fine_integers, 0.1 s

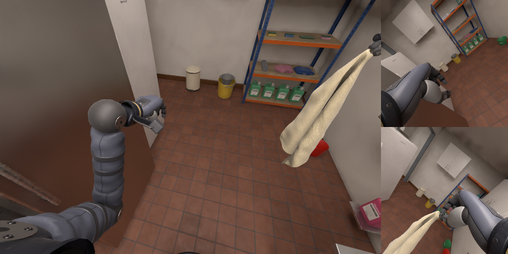R 555 -276 581, 47 16 -87, 82 28 50, 0, tips 16 40 124, 17 55 125, 7 45 63, -10 43 56, -22 41 51. L 496 216 327, 36 -4 -93, -92 12 -36, 8, tips 15 -31 125, 15 -63 125, 7 -43 74, -10 -40 66, -21 -39 60. Base. Head 14 45. Camera 130 20 689, 69 17 -71, 24 -97 0
55486,-27616,58093,16197,22518,5990,0,1581,4046,12359,1745,5452,12475,652,4482,6284,-1015,4269,5580,-2231,4142,5133,49559,21579,32693,-18922,21523,-3995,756,1493,-3081,12458,1511,-6340,12549,660,-4336,7412,-985,-4009,6598,-2146,-3866,5980,0,0,0,2438,7839

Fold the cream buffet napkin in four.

55371,-27614,58145,16192,22511,5998,0,1689,5337,11863,1857,4152,11945,648,4485,6277,-1024,4290,5550,-2162,4133,5212,49465,21579,32737,-18904,21502,-4022,771,1503,-3007,12467,1523,-6384,12580,655,-4334,7419,-985,-4088,6591,-2122,-3869,5984,5379,0,0,2429,7839
